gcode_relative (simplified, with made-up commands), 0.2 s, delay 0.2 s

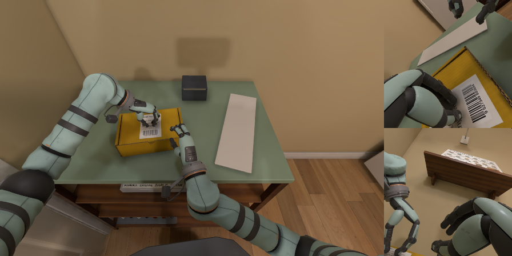R 441 3 140, 83 41 -39, 51 -23 83, 21, tips 13 23 105, 18 56 105, 3 56 105. L 545 85 85, 0 -1 -100, -25 97 -1, 10, tips 12 -28 104, 17 -51 105, 3 -51 105. Base. Camera 120 -10 542, 65 -9 -76, -12 -99 1

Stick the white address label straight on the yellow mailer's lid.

T1 G91 G1 X-0.5 Y0.0 Z0.2 A0.0 B0.0 C0.0 S21.2
T2 G91 G1 X-17.0 Y-0.7 Z-2.3 A0.0 B0.0 C0.0 S10.2
